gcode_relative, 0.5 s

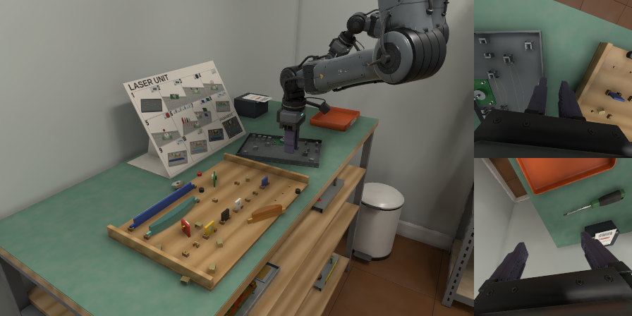R 397 -400 203, 48 -1 -88, 1 100 0, 94. L 232 141 71, 0 -1 -100, -22 97 0, 24. Base. Camera -256 975 499, 58 -69 -44, -76 -64 0

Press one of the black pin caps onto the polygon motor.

T2 G91 G1 X-80.2 Y99.0 Z-0.4 A0.2 B0.0 C-7.4 S23.6
